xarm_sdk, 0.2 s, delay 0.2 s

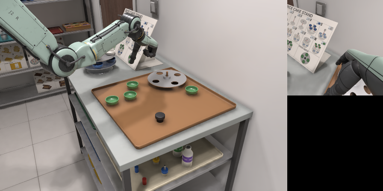R 762 86 117, 5 31 -95, 99 -15 0, 74, tips 19 -9 148, 20 115 151, 8 53 89, -13 49 80. Base. Camera -34 -709 562, 61 61 -51, 69 -72 -3
arm.set_servo_cartesian([761.8, 85.8, 116.5, 179.7, -18.6, 81.3])
arm.set_gripper_position(543)
arm.move_thumb(19.4, -8.8, 148.4)
arm.move_index(19.5, 115.1, 151.2)
arm.move_middle(7.8, 52.7, 89.5)
arm.move_ring(-13.3, 48.6, 79.7)
base.move(0.0, 0.0, 0.0)

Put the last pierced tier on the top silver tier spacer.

arm.set_servo_cartesian([789.5, -3.8, 96.6, 179.7, -18.0, 76.5])
arm.set_gripper_position(544)
arm.move_thumb(19.5, -8.7, 148.5)
arm.move_index(19.5, 119.9, 149.7)
arm.move_middle(7.7, 52.7, 89.2)
arm.move_ring(-13.3, 48.6, 79.8)
